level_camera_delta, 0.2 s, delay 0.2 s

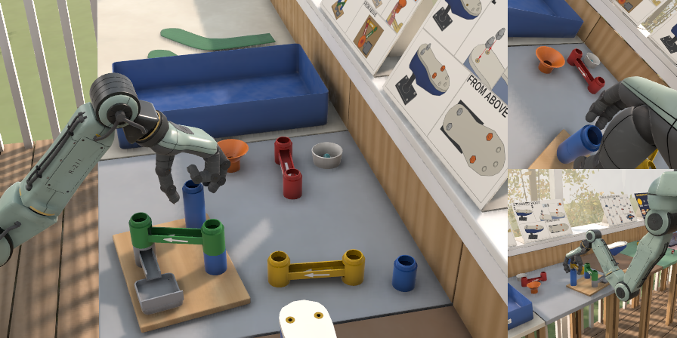R -137 749 1081, 2 100 0, 85 -2 52, 55, tips 19 20 148, 31 94 150, 8 94 150, -13 48 79. Base. Camera 857, -2 55 84, 100 3 0

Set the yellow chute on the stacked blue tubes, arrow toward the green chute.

R531453482505539502488t500506500i499496500m500497499r500500500
